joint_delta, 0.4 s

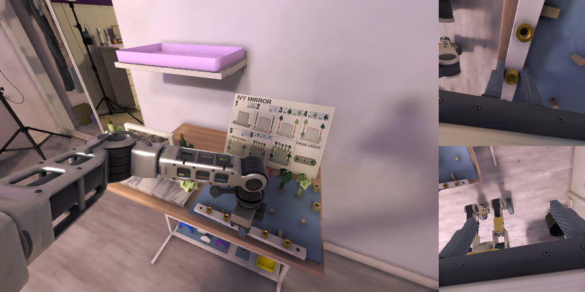R joints 140 56 -109 96 -61 110 -140, 388 -300 413, 0 0 -100, 0 -100 0, 110. L joints 71 26 -93 95 72 -81 -23, 421 70 31, 0 0 -100, 100 -9 0, 22. Torso joints 346. Base. Head 21 35. Camera 122 32 517, 77 29 -57, 36 -93 0

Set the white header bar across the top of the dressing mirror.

L543551534568544450502494 B500500500 E500500
